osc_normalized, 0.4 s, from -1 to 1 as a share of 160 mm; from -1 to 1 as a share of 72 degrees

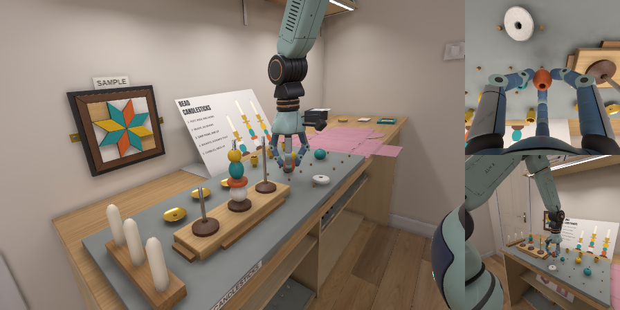R 406 -116 873, 0 0 -100, 50 87 0, 29, tips 0 -23 146, 20 11 146, -19 11 146. Base. Camera 87 421 1109, 68 -67 -31, -72 -69 -9

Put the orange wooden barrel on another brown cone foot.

[-0.002, 0.014, 0.147, 0.000, 0.000, 0.000, 0.80, 0.000, 0.000, 0.000, 0.000, 0.000, 0.000, 0.000, 0.000, 0.000, 0.000, 0.000, 0.000]
